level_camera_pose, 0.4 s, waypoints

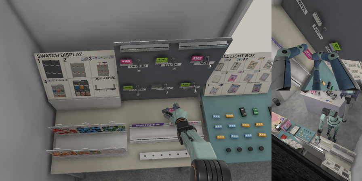R 210 1163 435, -7 63 78, 87 -35 36, 36, tips 0 -38 147, -6 -3 134, -30 17 147. Base. Camera 1425, 0 91 41, 100 0 0
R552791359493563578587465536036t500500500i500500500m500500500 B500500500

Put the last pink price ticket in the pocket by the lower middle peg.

R534784382492563578588468536021t500503499m504495499
